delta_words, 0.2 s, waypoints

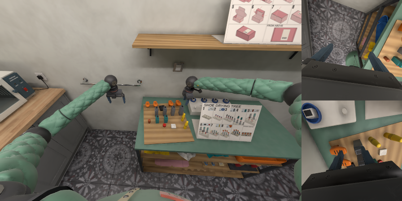R 311 659 660, 1 100 0, 3 0 -100, 52. L -285 632 630, 0 100 0, 100 0 0, 110. Base. Camera 1637, 0 70 71, 100 0 0

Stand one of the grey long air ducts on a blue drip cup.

R left 21 down 8 near 22 ccw 2 L right 0
